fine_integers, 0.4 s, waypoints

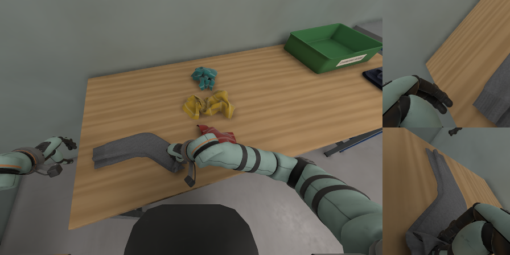R 341 54 28, 2 2 -100, 54 84 3, 0, tips 13 29 106, 18 42 105, 5 43 105. L 334 395 92, 9 1 -100, -97 -23 -9, 34, tips 13 -16 104, 18 -63 105, 3 -62 105. Base. Head 0 48. Camera 145 1 535, 55 0 -83, 0 -100 0
34064,5428,2842,8865,30036,435,34,1271,2949,10569,1799,4168,10537,496,4318,10496,33374,39489,9206,-24073,19106,-940,3404,1262,-1604,10421,1760,-6292,10539,341,-6244,10545,0,0,0,-7,8390

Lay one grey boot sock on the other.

38270,12841,12246,5844,31055,-3792,0,1665,6203,9044,1523,2178,9506,396,3458,10029,33379,39504,9193,-24073,19105,-945,3400,1252,-1614,10421,1756,-6313,10507,348,-6333,10560,-1,4,-1,-19,8389
